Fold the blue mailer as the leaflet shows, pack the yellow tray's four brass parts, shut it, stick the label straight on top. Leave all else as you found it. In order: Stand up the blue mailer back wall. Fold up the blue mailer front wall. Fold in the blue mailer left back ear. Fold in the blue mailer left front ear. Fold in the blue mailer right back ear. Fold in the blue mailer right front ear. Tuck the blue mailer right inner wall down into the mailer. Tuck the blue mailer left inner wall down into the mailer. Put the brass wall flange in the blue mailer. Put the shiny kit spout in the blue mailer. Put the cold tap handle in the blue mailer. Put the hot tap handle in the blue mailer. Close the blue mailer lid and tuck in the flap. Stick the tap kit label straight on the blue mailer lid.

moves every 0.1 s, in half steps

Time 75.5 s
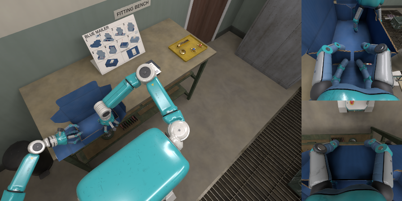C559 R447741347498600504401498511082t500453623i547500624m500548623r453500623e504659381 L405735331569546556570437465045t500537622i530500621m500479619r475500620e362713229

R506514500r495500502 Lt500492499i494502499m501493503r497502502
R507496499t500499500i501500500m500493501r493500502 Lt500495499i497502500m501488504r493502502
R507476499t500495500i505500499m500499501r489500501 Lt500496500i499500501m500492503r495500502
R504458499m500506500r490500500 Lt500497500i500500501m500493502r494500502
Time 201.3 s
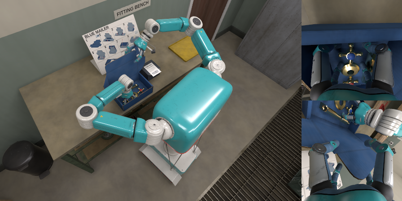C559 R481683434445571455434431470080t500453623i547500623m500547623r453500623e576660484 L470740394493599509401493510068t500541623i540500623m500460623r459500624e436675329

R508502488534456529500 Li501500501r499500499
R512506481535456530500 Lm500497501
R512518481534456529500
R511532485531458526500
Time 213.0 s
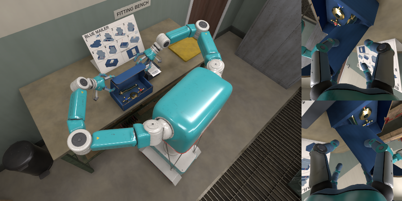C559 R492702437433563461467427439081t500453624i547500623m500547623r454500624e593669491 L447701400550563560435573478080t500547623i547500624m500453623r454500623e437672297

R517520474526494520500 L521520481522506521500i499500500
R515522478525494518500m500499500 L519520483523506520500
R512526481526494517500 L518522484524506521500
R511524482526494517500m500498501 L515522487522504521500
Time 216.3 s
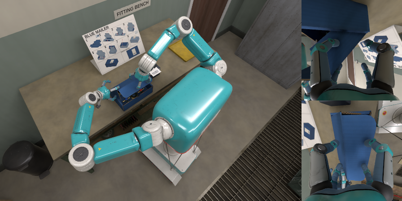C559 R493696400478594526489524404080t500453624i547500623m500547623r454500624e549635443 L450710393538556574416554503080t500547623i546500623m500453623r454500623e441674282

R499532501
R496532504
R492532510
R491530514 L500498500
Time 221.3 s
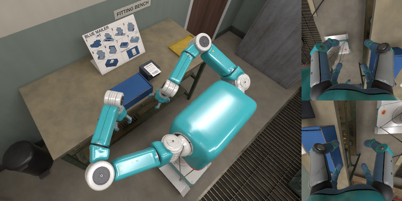C559 R522714378479594528482524405080t500454623i546500623m500547623r454500623e573642421 L470700336500600500401500515080t500547623i546500623m500453623r454500623e464659265

hold
hold
hold
R506498513511486498500t500503500i497500500m500497500r502500500 L491496519501500501500t500498500i497500500m500502500r503500500
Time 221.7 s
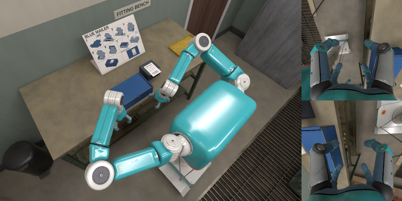C559 R522714379479594528483525405080t500454623i546500623m500547623r454500623e572642421 L470700336500600500401500515080t500547623i546500623m500453623r454500623e464659265

R510500532524470494500t500511500i489500500m500489500r511500500 L475496541503498503500t500489500i489500500m500511500r511500500
R513502550537456490500t500512500i488500500m500488500r512500500 L463498563504498502500t500488500i488500500m500512500r512500500
R516504559546448488500t500512500i488500500m500488500r512500500 L455496579506498503500t500488500i489500500m500512500r511500500
R518504562549444488500t500511500i488500500m500488500r512500500 L452496584506496503500t500493498i490500498m500510498r510500498
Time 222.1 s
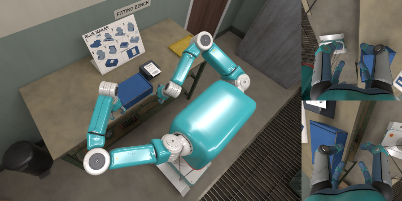C559 R524715390473585546518551416053t500467623i534500623m500534623r466500624e574640421 L461700351498600503401498514055t500534623i534500623m500466623r466500623e459662277

R520502563549442488500t500506499i491500498m500491498r510500498e520474504 L451496585506496503500t500497500i497500500m500503500r502500500
R520502563549442488500t500502500i497500500m500497500r503500500e522474504 L451496585504496504500t500494499i492500499m500508498r507500499
R518502565549442488500t500504499i494500498m500494498r507500498e522478507 L451496585505496506500t500488496i484500495m500517494r516500495
R520504566550442487500t500512496i484500494m500484494r517500494 L451496585507498505500t500501501i501500501m500499501r499500501
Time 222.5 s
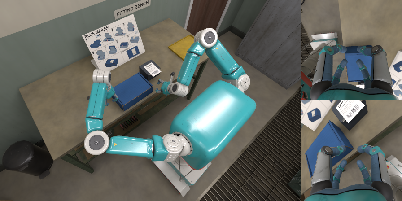C559 R527715405456568559552573455039t500474622i525500622m500526622r475500622e579635423 L449700370495600506401495511033t500524621i523500620m500478620r477500620e456665295

R520502566549442488500t500502500i497500500m500497500r504500499 L452496584507498505500m500493502
R521504565549444488500t500506499i492500498m500492498r508500498 L454496583507496505500t500507502
R520504566549444488500t500494502i508500503m500508503r491500503 L455496581r496500501
R514510566543450491500t500495502 L463496566506498503500
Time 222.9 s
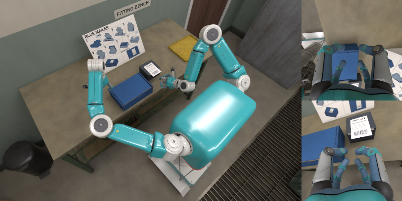C559 R531717419436551558567574509032t500477622i521500621m500522621r479500621e585632428 L439699388493599509401492509050t500531623i531500623m500469623r469500623e458665312

R510516564534458493500 L472498547
R503522554520474495500m500503501r496500501 L483498523503498503500
R495524542509490498500
R495516524 L501496499
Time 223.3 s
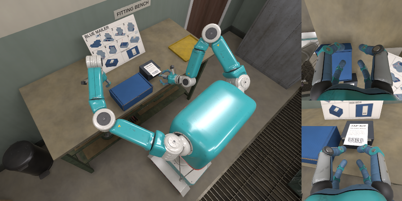C559 R531721430429546553566569529040t500473623i526500623m500526623r474500623e588635435 L436699393491599510401490508050t500532623i531500623m500468623r468500623e460665319

hold
R501498499
hold
hold
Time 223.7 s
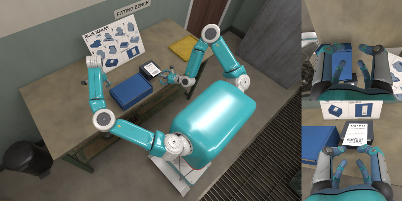C559 R530722431429546554566569529040t500473623i526500623m500527623r473500623e588635435 L436699393491599511401490508050t500532623i531500623m500468623r468500623e460665319

hold
R502496496
L502496496
hold
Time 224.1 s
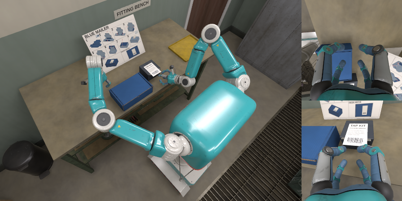C559 R530722430429546554566569529040t500473623i526500623m500527623r473500623e588635435 L436699392491599511401490508050t500532623i531500623m500468623r468500623e459665319

R501496499
hold
hold
R490502512
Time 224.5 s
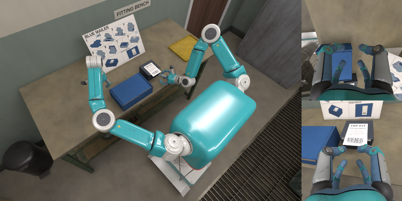C559 R530722431429546553566569529040t500473623i526500623m500527623r473500623e588635435 L436699392491599511401490508050t500532623i531500623m500468623r468500623e459665319

R478508526500498500500
R473508530
R475504529
R478500526
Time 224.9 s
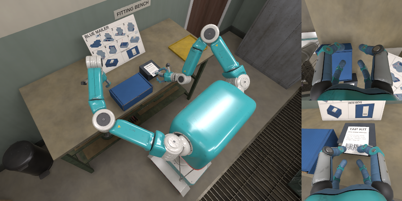C559 R524724437429546553566569529040t500473623i526500623m500527623r473500623e589637438 L436699392491599511401490507050t500532623i531500623m500468623r468500623e459665319

R482498522
R491498514
hold
hold
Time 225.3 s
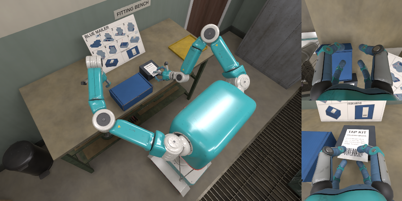C559 R522724440429546553566569529040t500473623i526500623m500527623r473500623e589638439 L436699392491599511401490507050t500532623i531500623m500468623r468500623e459665319

Rt500505500i497500501m500497501r504500501
Ri496500501m500496501
Rt500506500i496500500m500495500r505500500
Rt500506500i494500500m500494500r506500500
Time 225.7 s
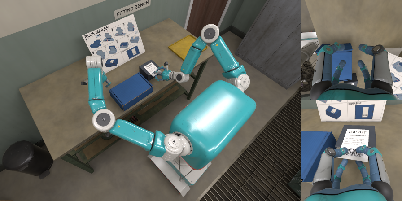C559 R522724440429546553566569529030t500479623i523500623m500523624r478500624e589638439 L436699392491599511401490507050t500532623i531500623m500468623r468500623e459665319

Rt500505500i494500500m500494500r506500500
Rt500505500i495500500m500494500r506500500
Rt500505500i494500500m500494500r507500500
Rt500505500i494500500m500494500r507500500
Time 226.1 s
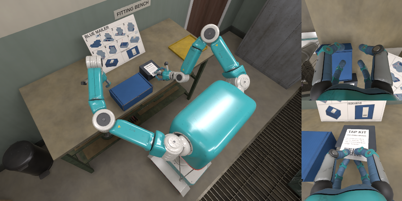C559 R522724440429546553566569529017t500486623i516500624m500516624r485500624e589638439 L436699392491599511401490507050t500532623i531500623m500468623r468500623e459665319

Rt500505500i494500500m500494500r507500500
Rt500505499i494500499m500493499r507500499
Rt500505499i494500499m500493499r507500499
Rt500505500i494500500m500494499r507500499
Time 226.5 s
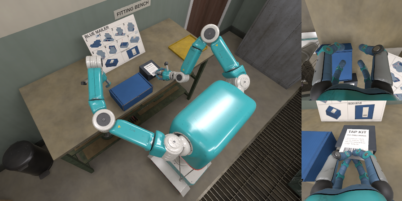C559 R522724439429546553566569529004t500491623i511500624m500509623r491500624e589638439 L436699392491599511401490507050t500532623i531500623m500468623r468500623e459665319

Rt500501500i499500500m500495500r507500499
Ri497500498m500498499r504500498
R499498501t500506496i489500494m500491494r511500493
Rt500511494i483500490m500485490r517500489
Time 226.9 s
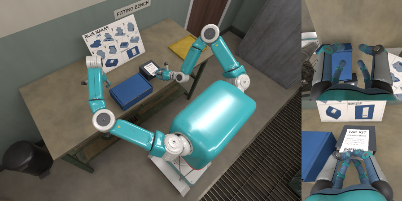C559 R522724440429546553566569529001t500493622i511500624m500507623r492500624e589638439 L436699392491599511401490507050t500532623i531500623m500468623r468500623e459665319

Ri483500490
Rt500510494i481500489m500484490r518500489
Rt500510493i480500487m500482488r520500487
Rt500511493i479500487m500481488r521500486
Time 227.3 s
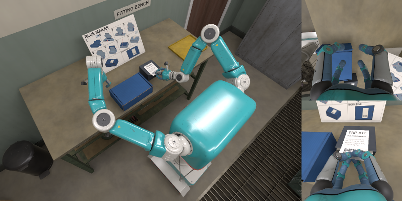C559 R522724440428545553566569529000t500494622i510500623m500506623r493500623e589638439 L436699392491599511401490507050t500532623i531500623m500468623r468500623e459665319

hold
R501500499i480500487m500482488
R501492499e503492494
R500484500e507484493
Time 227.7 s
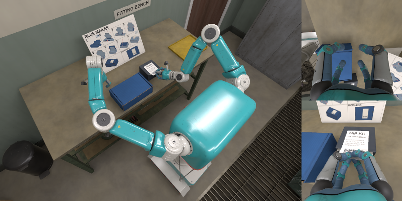C559 R522723440429545553566569529000t500494622i508500622m500506623r494500623e590637438 L436699392491599511401490507050t500532623i531500623m500468623r468500623e459665319

R500476500e513482496
R501470501t500507497i487500493m500488493r514500492e516480497 L503496500
R500466503t500507496i488500493e519476494
R496462504e522474494
